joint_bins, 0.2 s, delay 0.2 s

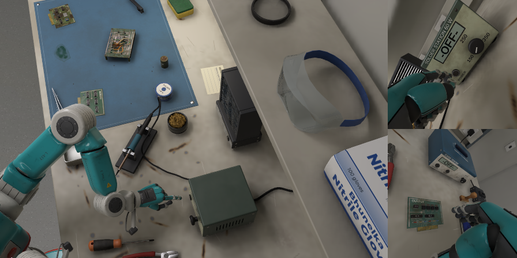R joints 121 15 -82 106 -103 97 -91, 347 27 113, 0 0 -100, 100 0 0, 63, tips 10 -8 81, 14 69 82, 3 70 83, -8 70 80, -19 69 68. L joints -17 132 6 128 46 -73 125, 362 314 30, 21 31 -93, -62 -70 -37, 0, tips 23 -53 62, 19 -75 79, 4 -26 46, -7 -25 41, -15 -24 40. Torso joints 234. Camera 618 11 1062, -24 45 -86, 88 48 0

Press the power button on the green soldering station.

128 128 128 128 128 128 128 255 128 128 128 128 128 128 128 128 128 128 128 128 128 128 128 116 126 129 114 121 136 127 0 128 127 127 128 129 128 128 128 128 128 128 128 128 128 128 128
